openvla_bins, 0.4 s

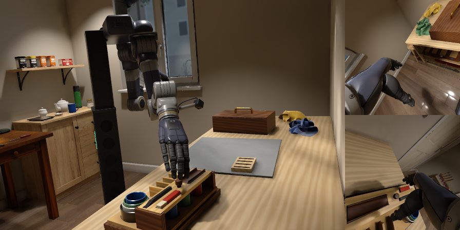R 18 147 807, 2 99 13, 21 13 -97, 96, tips 15 -12 123, 21 105 124, 4 106 125, -12 106 122, -28 104 102. L -62 -171 1907, 8 98 18, -84 17 -52, 96, tips 15 12 123, 21 -106 124, 4 -106 125, -13 -107 122, -28 -104 102. Base. Camera 432, -9 -98 -18

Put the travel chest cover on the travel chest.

149 90 177 127 105 123 160 128 145 128 128 112 128 128 113 128 128 114 128 129 117 133 128 128 128 128 128 128 255 128 128 128 128 128 128 128 128 128 128 128 128 128 128 128 128 128 128
